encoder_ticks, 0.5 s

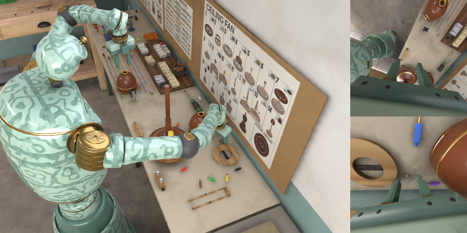R joints 80 23 -88 52 90 -71 51, 673 -217 27, 30 2 -95, -4 100 0, 42. L joints 124 43 -90 114 157 -123 24, 402 176 342, -1 2 -100, 100 -3 -1, 42. Torso joints 313. Base. Camera -77 -864 1103, 42 58 -70, 80 -59 -1
2958,2309,1046,2642,3074,1241,2628,42,3454,2541,1022,3349,3834,646,2322,42,313,0,0,2048

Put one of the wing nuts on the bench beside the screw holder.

2951,2300,1048,2625,3069,1252,2617,42,3454,2541,1022,3349,3834,646,2321,42,314,0,0,2048
